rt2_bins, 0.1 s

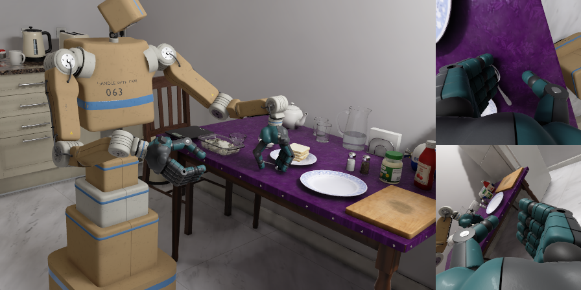R 655 -47 177, 56 79 -25, 47 -56 -69, 44, tips 0 -36 180, 43 33 183, 14 33 183, -14 33 183, -43 33 183. L 556 471 38, 1 1 -100, -51 -86 -1, 62, tips 0 46 180, 43 -42 184, 14 -42 184, -14 -42 184, -43 -42 184. Camera 1826 -1061 765, -69 65 -32, 67 74 6

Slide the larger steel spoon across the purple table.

0 128 128 128 128 128 128 182 128 128 128 128 128 128 128 128 128 128 128 128 128 128 128 128 128 126 128 128 128 153 128 128 128 128 128 128 128 128 128 128 128 128 128 128 128
